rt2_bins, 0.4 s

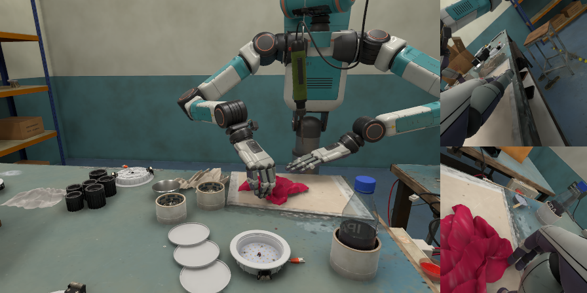R 488 -206 814, 0 0 -100, 69 73 0, 35, tips 15 22 123, 21 72 123, 4 73 123, -13 73 120, -28 75 108. L 319 -26 777, 2 -19 -98, -13 97 -20, 27, tips 56 -104 74, 26 -140 92, 4 -151 96, -17 -142 92, -40 -120 81. Camera 1183 -224 1148, -95 -12 -30, -13 99 -1

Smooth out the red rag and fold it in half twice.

0 124 142 155 128 128 128 160 128 128 128 128 128 128 128 128 128 128 128 128 128 128 128 115 117 137 137 128 178 184 128 128 128 128 128 128 128 128 128 128 128 128 128 128 128
